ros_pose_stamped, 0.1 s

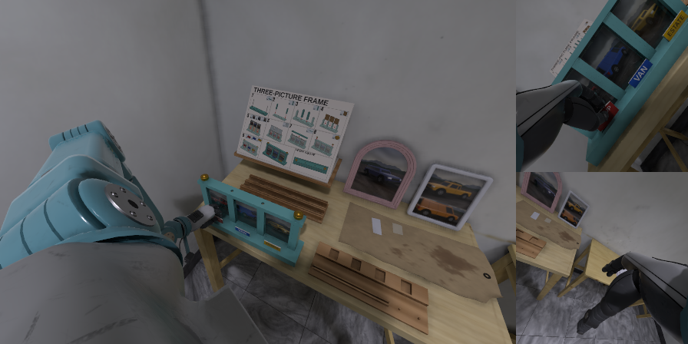R 396 -334 343, 0 0 -100, 100 0 0, 96, tips 15 -12 123, 21 106 124, 4 106 125. L 278 535 48, 43 26 -86, -87 -12 -48, 0, tips 18 -53 119, 23 -66 125, 3 -63 125. Base. Head 51 39. Camera 100 66 665, 49 60 -63, 77 -64 0
right_pose: {position: {x: 0.3958, y: -0.3337, z: 0.3434}, orientation: {x: 0.707, y: 0.707, z: 0.001, w: 0.001}}
right_gripper: {position: 0.0960}
right_thumb: {thumb_x: 0.0151, thumb_y: -0.0120, thumb_z: 0.1231}
right_index: {index_x: 0.0212, index_y: 0.1056, index_z: 0.1242}
right_middle: {middle_x: 0.0041, middle_y: 0.1063, middle_z: 0.1253}
left_pose: {position: {x: 0.2784, y: 0.5348, z: 0.0479}, orientation: {x: -0.745, y: 0.613, z: -0.087, w: 0.249}}
left_gripper: {position: 0.0000}
left_thumb: {thumb_x: 0.0176, thumb_y: -0.0530, thumb_z: 0.1190}
left_index: {index_x: 0.0226, index_y: -0.0663, index_z: 0.1255}
left_middle: {middle_x: 0.0030, middle_y: -0.0635, middle_z: 0.1255}
base: {forward: 0.0000, left: 0.0000, turn_left: 0.000}
head: {pan: 0.883, tilt: 0.688}

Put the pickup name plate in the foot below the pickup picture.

right_pose: {position: {x: 0.3959, y: -0.3339, z: 0.3433}, orientation: {x: 0.707, y: 0.707, z: 0.001, w: 0.001}}
right_thumb: {thumb_x: 0.0150, thumb_y: -0.0120, thumb_z: 0.1231}
right_index: {index_x: 0.0212, index_y: 0.1056, index_z: 0.1243}
right_middle: {middle_x: 0.0040, middle_y: 0.1063, middle_z: 0.1253}
left_pose: {position: {x: 0.2769, y: 0.5324, z: 0.0470}, orientation: {x: -0.771, y: 0.579, z: -0.080, w: 0.253}}
left_gripper: {position: 0.0005}
left_thumb: {thumb_x: 0.0176, thumb_y: -0.0572, thumb_z: 0.1181}
left_index: {index_x: 0.0223, index_y: -0.0619, index_z: 0.1244}
left_middle: {middle_x: 0.0037, middle_y: -0.0615, middle_z: 0.1249}
base: {forward: 0.0000, left: -0.0003, turn_left: 0.000}
